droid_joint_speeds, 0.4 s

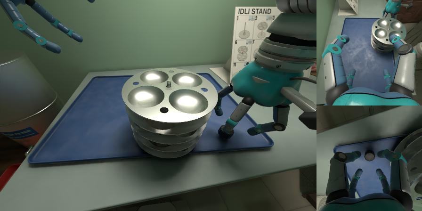R joints 54 54 -67 135 68 -93 55, 295 -196 73, 1 -2 -100, 83 55 0, 54, tips 0 -34 123, 33 0 123, 0 33 123, -34 0 123. L joints 73 69 -70 108 -48 47 -100, 438 131 242, -2 -78 -62, -72 -42 56, 114, tips 0 64 123, 63 0 123, 0 -64 123, -64 0 123. Torso joints 487. Base. Head -6 42. Camera 160 -9 257, 74 -8 -67, -10 -99 0

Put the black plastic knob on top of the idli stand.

[-0.10, -0.01, -0.06, -0.09, -0.12, 0.10, -0.07, 0.64, 0.000, 0.013, 0.000, -0.012, 0.000, 0.001, 0.000, -0.011, 0.000, 0.013, 0.000, 0.001, 0.00, 0.00, 0.00, 0.00, 0.00, 0.00, 0.00, 0.10, 0.000, 0.000, 0.000, 0.000, 0.000, 0.000, 0.000, 0.000, 0.000, 0.000, 0.000, 0.000, 0.000, 0.000, 0.000, 0.000, 0.00, 0.00]
